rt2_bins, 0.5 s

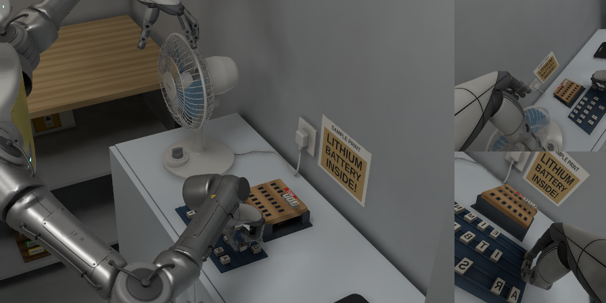R 605 -136 845, 0 0 -100, 95 31 0, 5, tips 16 34 134, 18 65 135, 7 47 75, -11 44 67. L 465 143 1248, 0 0 -100, -100 0 0, 104, tips 9 10 133, 25 -112 135, 6 -113 135, -11 -113 131. Base. Camera 355 -1420 1990, 13 82 -56, 99 -16 1

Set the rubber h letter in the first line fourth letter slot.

0 175 184 164 127 127 128 255 128 128 128 128 128 128 128 128 124 128 129 124 128 128 128 128 128 128 0 128 128 128 128 128 128 128 128 128 128 128 128 128 128 128
